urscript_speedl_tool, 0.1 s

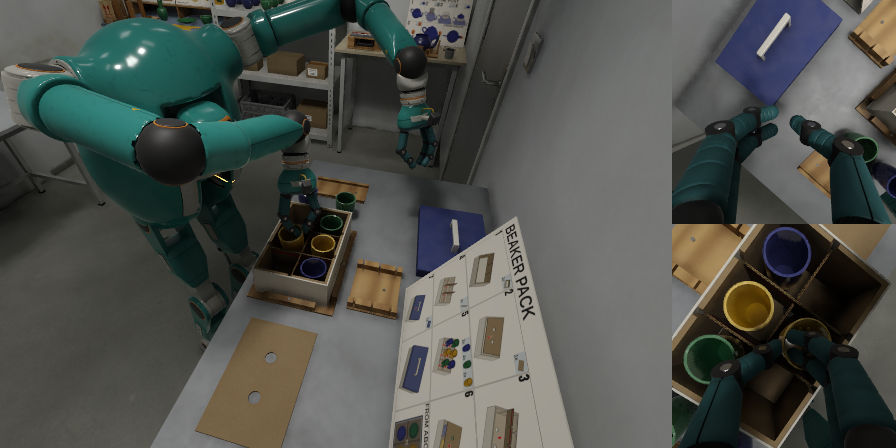R -65 553 594, 7 92 -38, -91 -10 -40, 2, tips 0 -9 145, 12 10 146, -12 10 146. L 227 461 763, 21 95 -23, -90 9 -42, 12, tips 0 15 146, 12 -14 146, -12 -14 147. Base. Camera 645, 2 67 74, 100 -3 0

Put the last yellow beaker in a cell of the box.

speedl(in_tool([-0.017, -0.005, 0.040, 0.00, 0.00, 0.00]), a=5) # right
rq_move(255) # right
set_thumb([0.000, 0.000, 0.000]) # right
set_index([0.000, 0.000, 0.000]) # right
set_middle([0.000, 0.000, 0.000]) # right
speedl(in_tool([0.000, 0.000, 0.000, 0.00, 0.00, 0.00]), a=5) # left
rq_move(230) # left
set_thumb([0.000, 0.000, 0.000]) # left
set_index([0.000, 0.000, 0.000]) # left
set_middle([0.000, 0.000, 0.000]) # left
set_base([0.000, 0.000, 0.00])
